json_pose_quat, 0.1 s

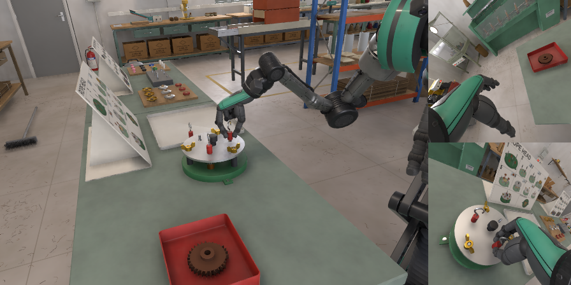R 373 -508 92, 5 -2 -100, 53 -84 4, 8, tips 15 34 124, 24 57 126, 6 57 125, -10 43 56, -22 42 51. L 461 1 264, 0 0 -100, -100 0 0, 96, tips 15 12 123, 21 -106 124, 4 -106 125, -13 -107 122, -28 -104 102. Camera 891 87 468, -54 -71 -46, -77 63 -6
{"right": {"position": [0.373, -0.508, 0.092], "rotation": [0.015, 0.960, 0.279, 0.021], "gripper": 0.008, "thumb": [0.015, 0.034, 0.124], "index": [0.024, 0.057, 0.126], "middle": [0.006, 0.057, 0.125], "ring": [-0.010, 0.043, 0.056], "little": [-0.022, 0.042, 0.051]}, "left": {"position": [0.461, 0.001, 0.264], "rotation": [0.000, 0.707, -0.707, 0.000], "gripper": 0.096, "thumb": [0.015, 0.012, 0.123], "index": [0.021, -0.106, 0.124], "middle": [0.004, -0.106, 0.125], "ring": [-0.013, -0.107, 0.122], "little": [-0.028, -0.104, 0.102]}}

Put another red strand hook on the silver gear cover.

{"right": {"position": [0.373, -0.508, 0.090], "gripper": 0.007, "thumb": [0.014, 0.034, 0.124]}}
